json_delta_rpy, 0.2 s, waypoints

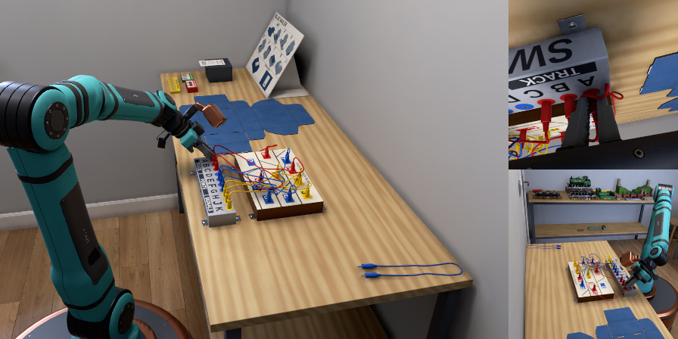R 485 295 863, 64 -13 -75, 20 98 1, 11. Camera 20 -981 1604, 37 78 -51, 90 -43 1

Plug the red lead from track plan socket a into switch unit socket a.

{"arm": {"position": {"x": 1.6, "y": -1.0, "z": -0.5}, "rotation": {"roll": -0.1, "pitch": 1.2, "yaw": 0.0}, "grip": 0.23}}
